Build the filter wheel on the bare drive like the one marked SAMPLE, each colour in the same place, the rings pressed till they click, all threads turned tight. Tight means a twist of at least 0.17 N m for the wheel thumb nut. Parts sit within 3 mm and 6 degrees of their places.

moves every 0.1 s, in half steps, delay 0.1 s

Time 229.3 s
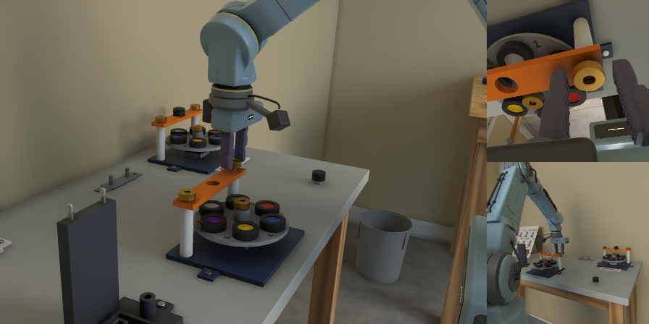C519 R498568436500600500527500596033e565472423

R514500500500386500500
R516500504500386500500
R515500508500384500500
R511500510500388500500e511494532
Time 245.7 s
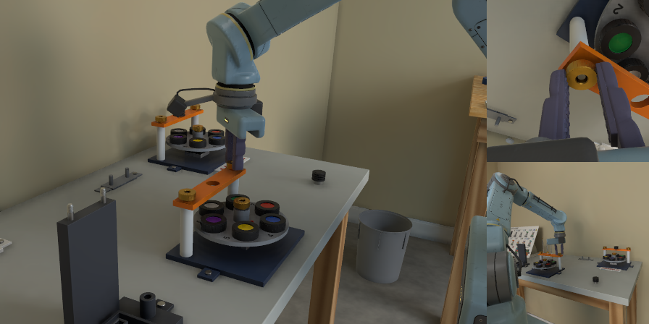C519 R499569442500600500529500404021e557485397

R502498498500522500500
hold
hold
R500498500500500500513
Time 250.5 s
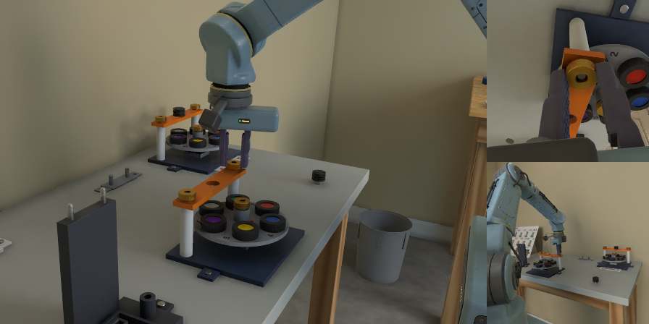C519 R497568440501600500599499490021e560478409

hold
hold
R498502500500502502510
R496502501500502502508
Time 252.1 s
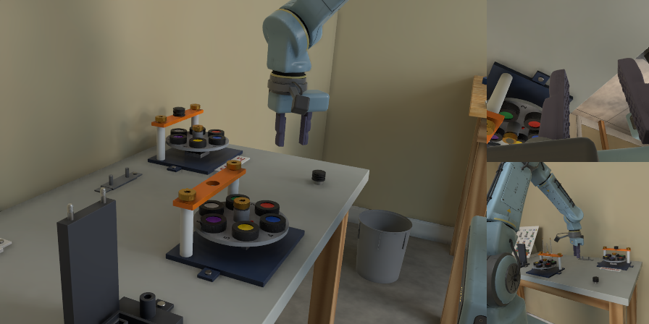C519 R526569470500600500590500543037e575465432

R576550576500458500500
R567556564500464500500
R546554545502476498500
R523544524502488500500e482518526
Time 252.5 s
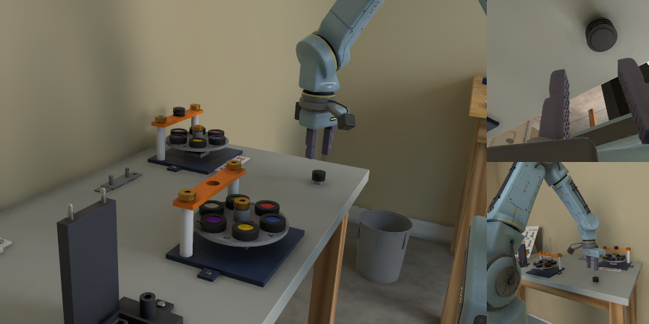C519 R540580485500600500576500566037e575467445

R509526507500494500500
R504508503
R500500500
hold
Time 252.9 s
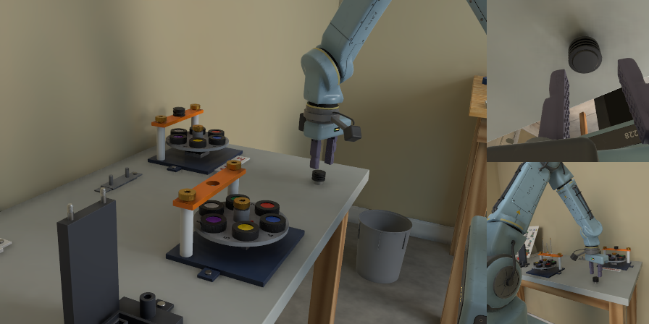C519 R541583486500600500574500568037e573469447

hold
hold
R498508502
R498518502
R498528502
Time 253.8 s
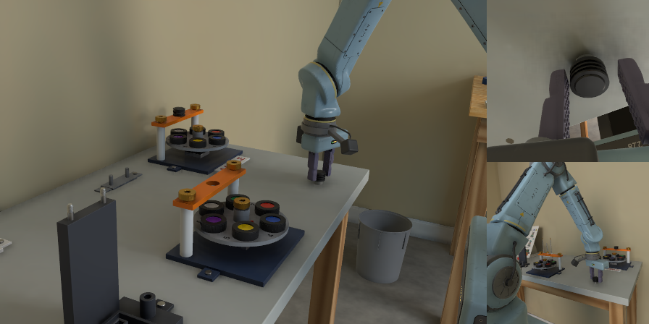C519 R541590486500600500574500567037e569473450

R502502502
hold
hold
hold
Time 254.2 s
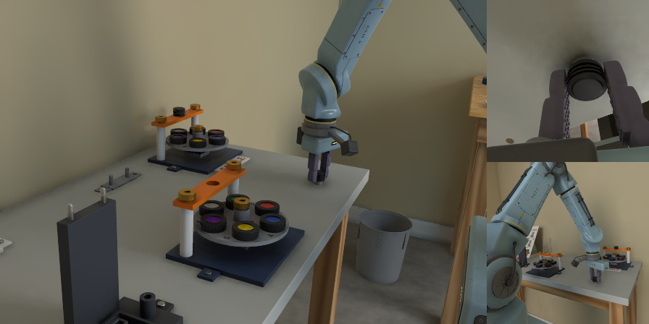C519 R541591486500600500574500567027e569473450

hold
R500500500500500500490
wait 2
R500482500
R498462498
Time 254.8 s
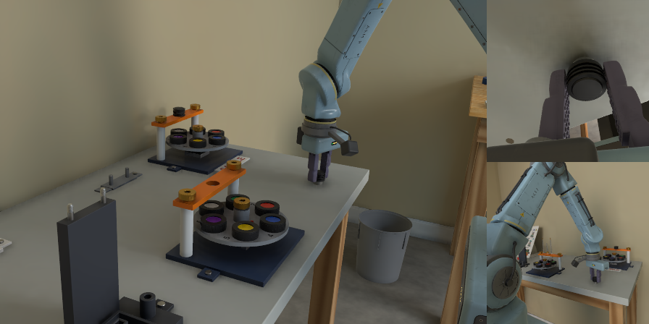C519 R541589486500600500574500567027e570472450

R488440484500496500500
R475428466500490500500
R456428443500484500500
R442438425500478500500
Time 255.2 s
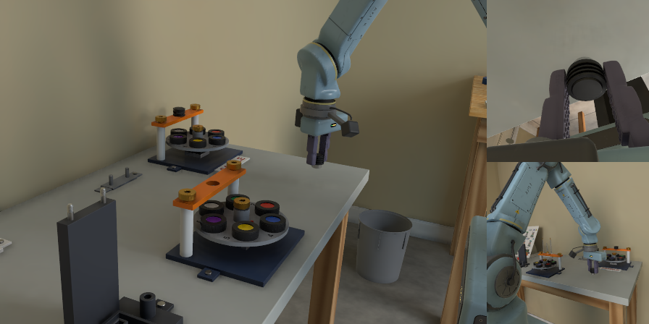C519 R535575479500600500569500573027e577465440

R435452418500476500500
R432458413500476500500
R429466407500474500500
R429472407500474500500
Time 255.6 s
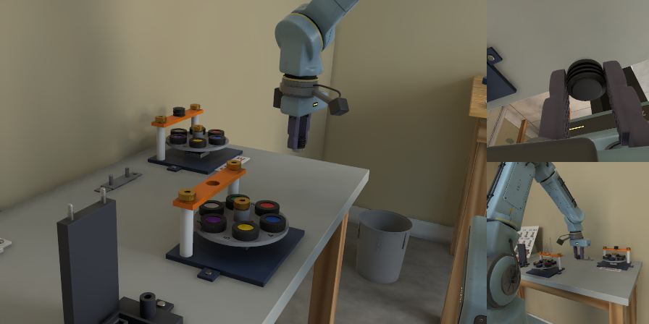C519 R523566462500600500556500583027e578464430

R428476409500474500500
R427482406500474500500
R429488407498474500500
R429492407498474500500
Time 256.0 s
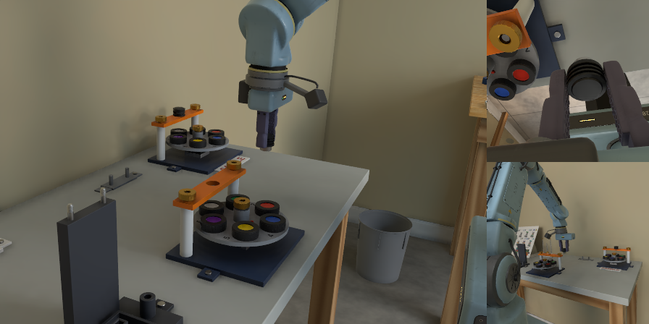C519 R507561441500600501538499592027e572467423

R432502411500474500500
R439512420500478502500e461534464
R457522445500486502500
R474526468500490500500
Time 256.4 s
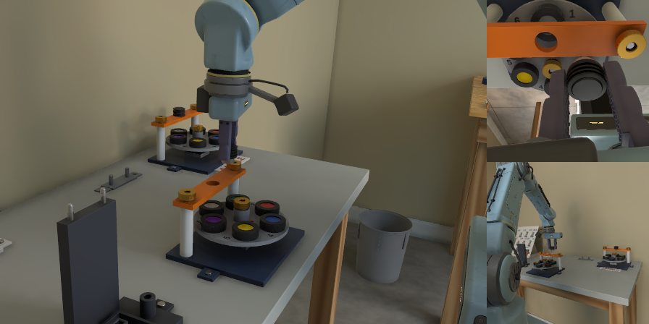C519 R493563421500600500520500598027e564474415

R488518488
hold
hold
hold
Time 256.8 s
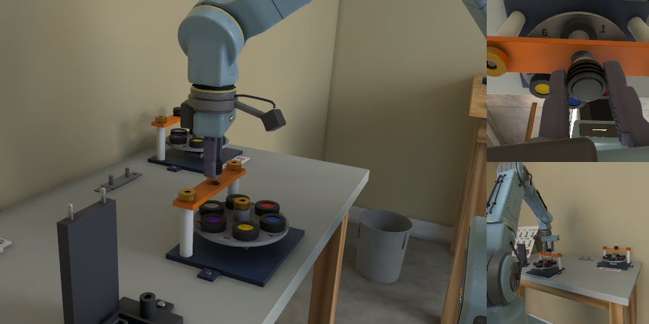C519 R491565420500600500518500598027e562475415

R500506498
R500512498
R500514498
R500512500
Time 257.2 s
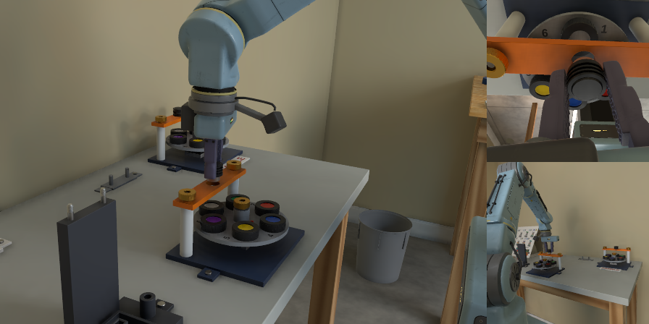C519 R491567419500600500518500598027e562476414

R500508500
hold
hold
hold
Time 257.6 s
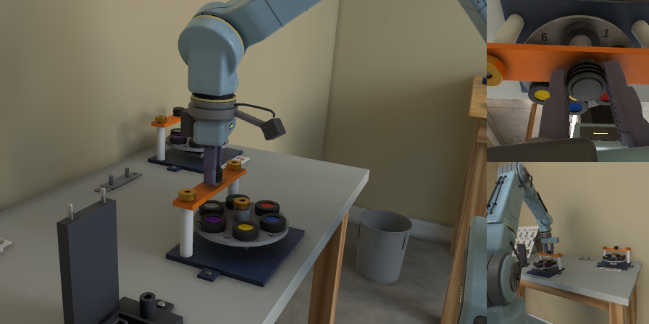C519 R491568419500600500518500598027e561476414

R500502500
R500506500
R500508500
R500508500
hold
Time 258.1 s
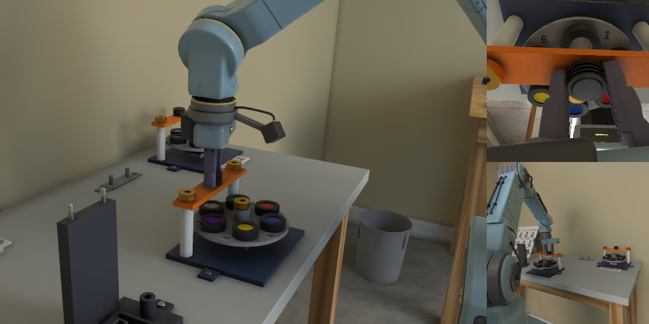C519 R491570419500600500518500598027e561477414

hold
R500502498500500500510
R498502498500500500506
R498500498
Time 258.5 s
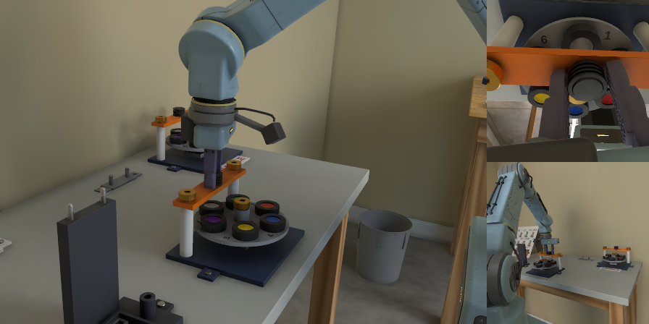C519 R491570419500600500518500598033e561477414

R498496498
R500478498
R504456499500500500539
R517438494500498500500
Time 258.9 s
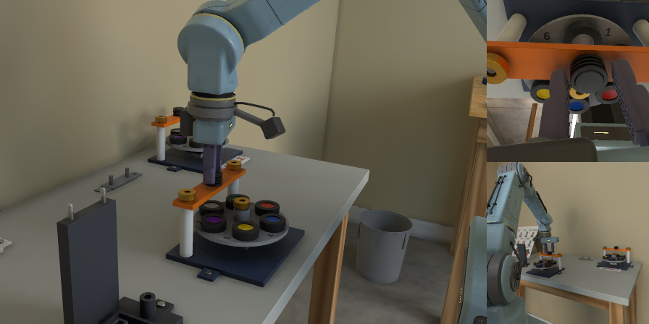C519 R492565419500600500518500598035e563475414

R532428487500494500500
R558434476500488500500
R582444467500484500500
R594460463500484500500
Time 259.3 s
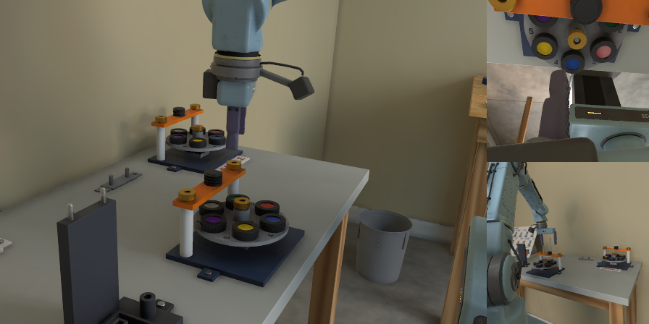C519 R504551414500600500510500599072e577465414

R601472462500482500500
R597486462500482498500
R584496466500484498500
R560506474500488500500
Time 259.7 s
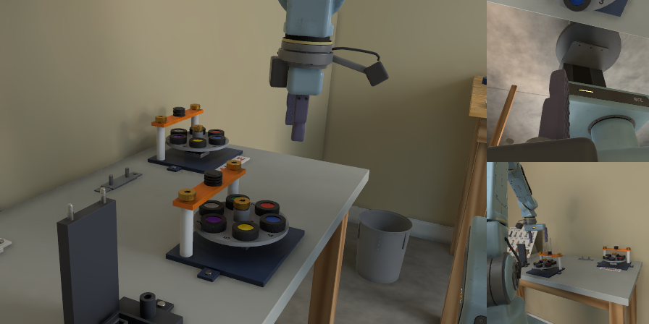C519 R525547406500600500497500600072e595456415

R543512484498492500500
R521510493
hold
hold
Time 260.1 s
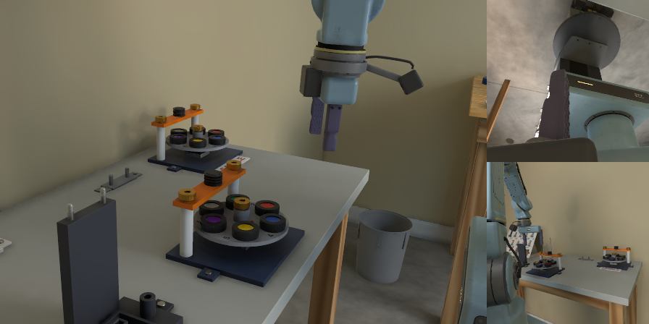C519 R531549404500600500494500600072e599455416

hold
hold
hold
hold
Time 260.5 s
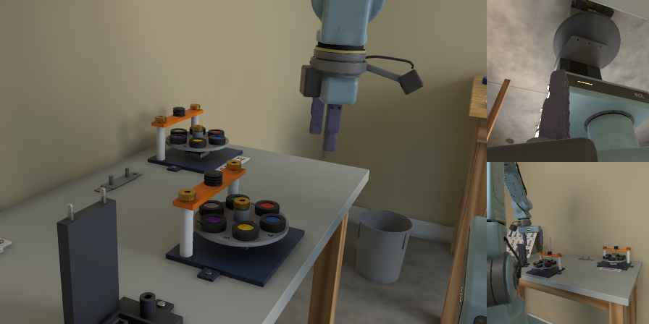C519 R530549404500600500494500600072e599455416

hold
hold
hold
hold
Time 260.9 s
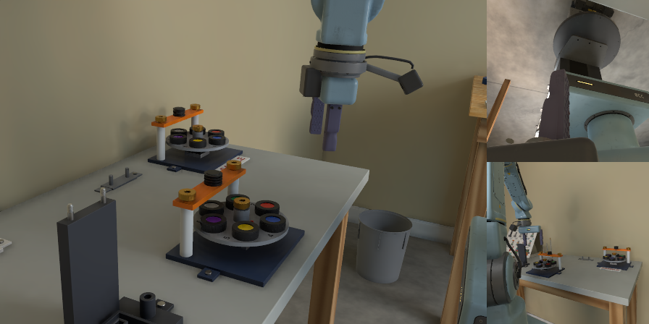C519 R530549405500600500494500600072e599455416

done
